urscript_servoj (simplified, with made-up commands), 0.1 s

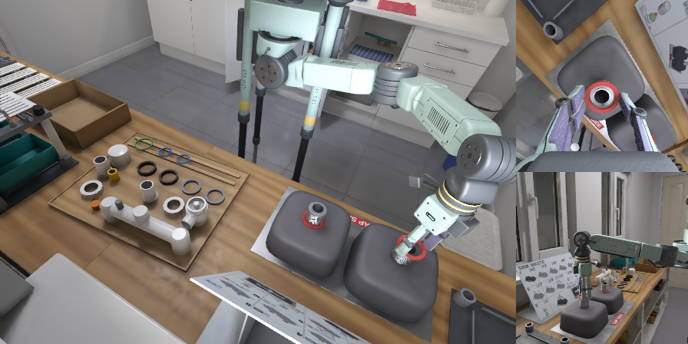R joints -75 102 84 63 81 101 149, 690 431 155, 0 0 -100, 67 -74 0, 56. Torso joints 610. Base. Camera 1087 167 659, -68 -15 -72, -29 95 7
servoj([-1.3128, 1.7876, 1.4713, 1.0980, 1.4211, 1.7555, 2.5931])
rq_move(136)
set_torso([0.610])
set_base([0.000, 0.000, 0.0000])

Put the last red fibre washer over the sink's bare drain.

servoj([-1.3166, 1.7763, 1.4764, 1.1081, 1.4269, 1.7449, 2.5892])
rq_move(141)
